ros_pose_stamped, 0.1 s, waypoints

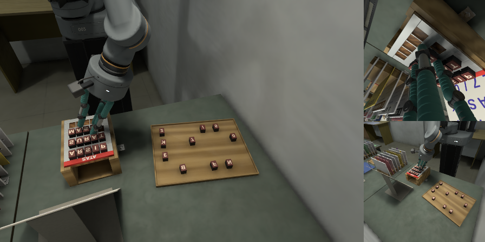R 525 -46 106, -8 -45 -89, 16 88 -45, 31. Camera 1000 28 562, -65 27 -71, 34 94 5
pose: {position: {x: 0.5253, y: -0.0458, z: 0.1061}, orientation: {x: -0.089, y: -0.969, z: 0.232, w: 0.018}}
gripper: {position: 0.0314}

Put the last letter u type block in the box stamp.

pose: {position: {x: 0.5259, y: -0.0448, z: 0.1173}, orientation: {x: -0.092, y: -0.968, z: 0.231, w: 0.017}}
gripper: {position: 0.0316}
